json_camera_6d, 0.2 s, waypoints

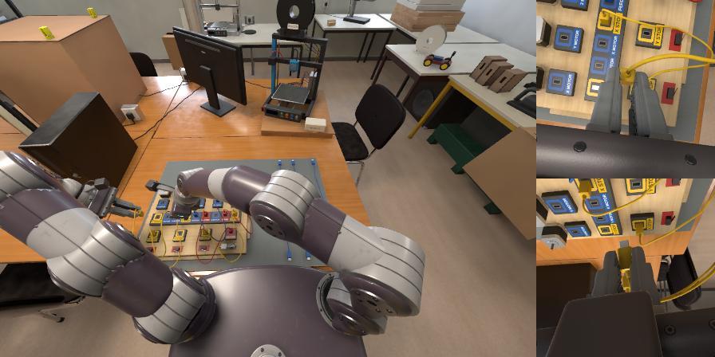R -304 114 623, -54 47 70, 6 85 -52, 14. L -454 113 637, 55 44 71, 3 84 -54, 14. Base. Camera 760, 0 -62 -78
{"right": {"position": [-0.304, 0.114, 0.623], "rotation": [0.839, 0.239, 0.488, 0.061, 0.852, -0.521], "gripper": 0.014}, "left": {"position": [-0.454, 0.113, 0.637], "rotation": [0.832, -0.325, -0.450, 0.033, 0.839, -0.544], "gripper": 0.014}, "base": [0.000, 0.000, 0.000]}

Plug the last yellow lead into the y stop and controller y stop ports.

{"right": {"position": [-0.321, 0.148, 0.654], "rotation": [0.817, 0.315, 0.483, 0.040, 0.804, -0.593], "gripper": 0.000}, "left": {"position": [-0.465, 0.118, 0.685], "rotation": [0.816, -0.357, -0.454, 0.026, 0.808, -0.588], "gripper": 0.000}, "base": [0.000, 0.000, 0.000]}
